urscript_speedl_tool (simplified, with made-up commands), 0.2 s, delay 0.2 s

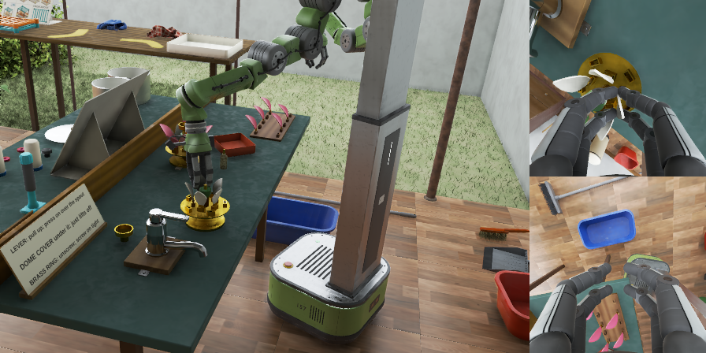R 275 586 2457, 1 100 0, 91 -1 -42, 16, tips 18 -16 146, 18 16 146, -18 17 147, -18 -16 146. L -143 689 1357, 12 97 -23, -35 26 90, 0, tips 18 6 145, 18 -7 145, -18 -7 146, -18 6 146. Base. Camera 796, 3 43 90, 100 -6 0

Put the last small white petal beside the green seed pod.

right: speedl(in_tool([0.000, 0.000, 0.000, 0.00, 0.00, 0.00]), a=5)
right: rq_move(222)
right: set_thumb([0.000, 0.000, 0.000])
right: set_index([0.000, 0.000, 0.000])
right: set_middle([0.000, 0.000, 0.000])
right: set_ring([0.000, 0.000, 0.000])
left: speedl(in_tool([-0.003, 0.007, -0.002, 0.09, 0.02, -0.01]), a=5)
left: rq_move(255)
left: set_thumb([0.002, 0.029, 0.015])
left: set_index([0.000, -0.050, 0.030])
left: set_middle([0.000, -0.044, 0.030])
left: set_ring([0.000, 0.045, 0.025])
set_base([0.000, 0.000, 0.00])
